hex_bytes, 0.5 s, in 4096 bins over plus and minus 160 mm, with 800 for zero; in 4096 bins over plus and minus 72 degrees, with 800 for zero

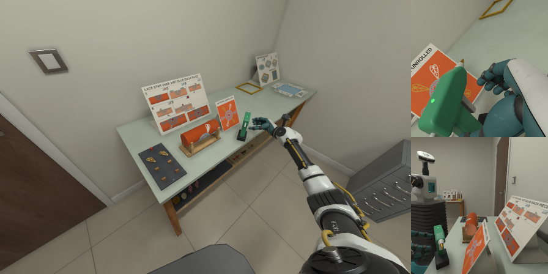R 291 479 641, -84 34 43, 46 3 89, 74, tips 15 3 124, 21 91 125, 4 92 125, -12 92 122, -27 90 109. Base. Camera 594, 2 68 73, 100 -3 0

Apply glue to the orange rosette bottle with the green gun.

7FC7F68607DC8028103B5800800800800800800800800800800800800800800800800800800
